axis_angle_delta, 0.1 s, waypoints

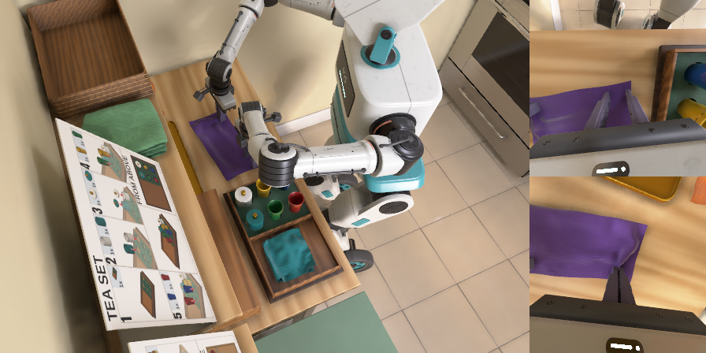R 499 -161 15, 4 -7 -100, 47 -88 8, 2. L 402 22 14, 0 -1 -100, -47 89 -1, 37. Base. Camera 437 776 1230, -5 -49 -87, -100 7 3

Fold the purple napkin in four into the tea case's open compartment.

right position: 0.0 0.0 -0.2; rotation: 0.73 0.12 -0.67 0.1; gripper: 1.2
left position: 0.0 0.1 -0.2; rotation: 0.77 0.06 -0.63 0.6; gripper: 3.7
base: 0.0 0.0 0.0
